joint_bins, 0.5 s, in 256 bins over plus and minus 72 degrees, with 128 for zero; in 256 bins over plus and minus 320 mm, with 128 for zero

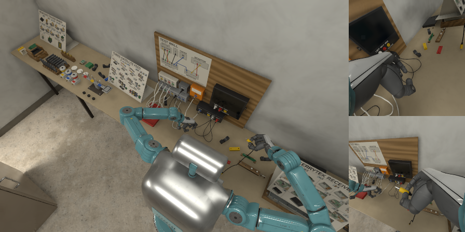R joints 148 71 -104 129 117 -59 80, 352 -145 513, -14 70 -70, 99 3 -17, 0, tips 18 35 106, 19 56 108, 7 45 62. L joints 64 71 -76 123 73 -44 27, 407 207 183, -14 -22 -96, -86 51 1, 10, tips 17 -29 107, 18 -65 108, 6 -43 74. Torso joints 366. Base. Camera -208 -77 1418, 44 30 -84, 57 -82 1

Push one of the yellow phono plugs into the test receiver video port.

132 126 136 125 121 111 151 0 128 128 128 128 128 128 128 128 128 128 128 128 128 128 128 128 27 128 128 128 128 128 128 128 128 128 128 128 128 128
